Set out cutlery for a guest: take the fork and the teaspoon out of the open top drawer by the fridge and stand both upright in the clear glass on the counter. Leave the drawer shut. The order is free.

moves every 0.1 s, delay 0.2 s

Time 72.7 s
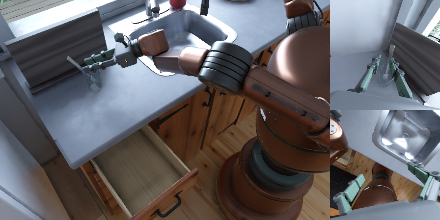C552 R535622460500600500512500599138e599578515 L432662423407535497497500600032e535605356

L546512443499518494500e521480410
L547514443499519493500e526487409
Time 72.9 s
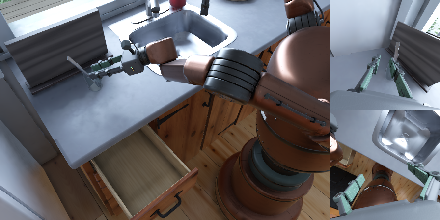C552 R535622460500600500512500599138e599578515 L439663415407537504504501600032e536600345

L546516442500520492500
L545518442500520491500
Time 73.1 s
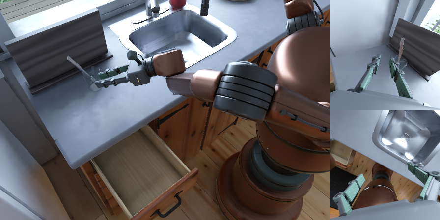C552 R535622460500600500512500599138e599578515 L447665406409540513514501599032e539596330

L544520441500521491500
L544521442500521491500
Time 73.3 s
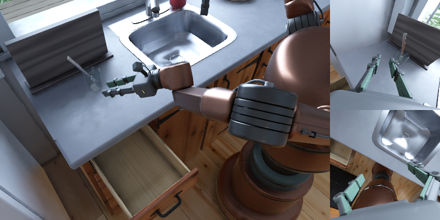C552 R535622460500600500512500599138e599578515 L454667397413543522525500597032e543595316

L544522442500521492500
L543523442501521492500
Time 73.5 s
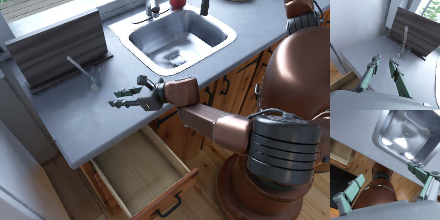C552 R535622460500600500512500599138e599578515 L461671388418547532535499593032e549597300

L541524442501521493500
L540526441501521493500
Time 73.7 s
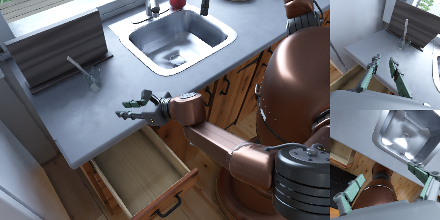C552 R535622460500600500512500599138e599578515 L468674379424551541546497589032e556601286

L538526443501520494500
L533522452501517496500
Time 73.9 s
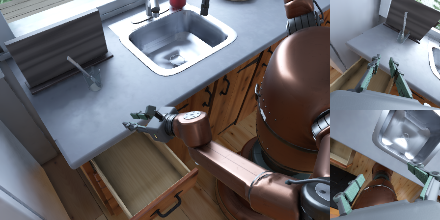C552 R535622460500600500512500599138e599578515 L474678369431553549555495583032e566606274

L526519461501514497500
L521517468500512498500e528522479
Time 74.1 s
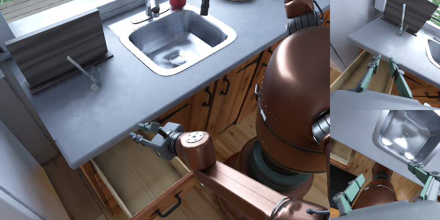C552 R535622460500600500512500599138e599578515 L480682360439555557564492577032e575611265

L519518469500511498500
L524524462499512498500
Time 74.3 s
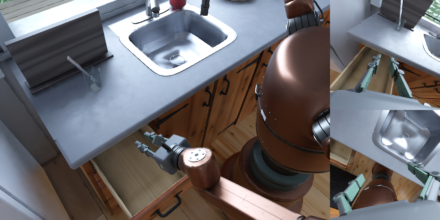C552 R535622460500600500512500599138e599578515 L485684354444555562569491572032e582614260

L529529453499514499500
L533533447499516501500
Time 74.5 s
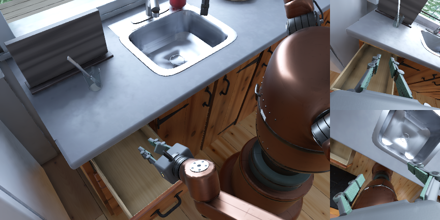C552 R535622460500600500512500599138e599578515 L487687350448556565573491567032e586618257

L533536444499517502500
L532540445499517503500
